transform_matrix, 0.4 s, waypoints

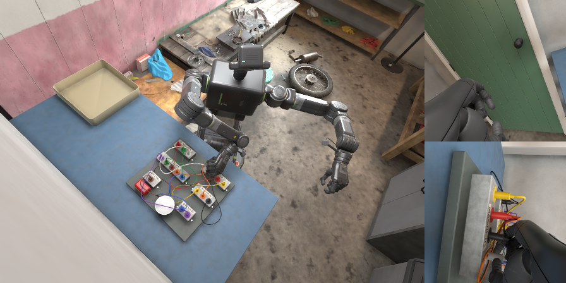R 483 -80 64, 14 -79 -59, 99 11 8, 0, tips 14 37 106, 18 57 109, 7 45 63, -10 43 56, -22 41 51. L 534 441 192, 37 -21 -91, -93 0 -38, 11, tips 17 -29 106, 17 -65 108, 6 -44 74, -10 -40 66, -21 -39 59. Base. Camera 968 -121 1103, -53 4 -85, -13 98 13
right matrix: -0.003 0.991 0.137 0.483 0.598 0.112 -0.794 -0.080 -0.802 0.079 -0.592 0.064; gripper: 0.000; thumb: 0.014 0.037 0.106; index: 0.018 0.057 0.109; middle: 0.007 0.045 0.063; ring: -0.010 0.043 0.056; little: -0.022 0.041 0.051
left matrix: -0.077 -0.926 0.370 0.534 -0.978 -0.002 -0.210 0.441 0.195 -0.378 -0.905 0.192; gripper: 0.011; thumb: 0.017 -0.029 0.106; index: 0.017 -0.065 0.108; middle: 0.006 -0.044 0.074; ring: -0.010 -0.040 0.066; little: -0.021 -0.039 0.059
base: 0.000 0.000 0.000

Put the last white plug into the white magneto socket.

right matrix: -0.013 0.991 0.136 0.481 0.597 0.117 -0.794 -0.079 -0.802 0.071 -0.592 0.047; thumb: 0.022 0.062 0.086; index: 0.025 0.030 0.086
left matrix: -0.077 -0.926 0.369 0.533 -0.978 -0.003 -0.209 0.441 0.195 -0.377 -0.905 0.193; thumb: 0.016 -0.029 0.106; ring: -0.010 -0.041 0.066; little: -0.022 -0.039 0.060
base: 0.000 0.000 0.001
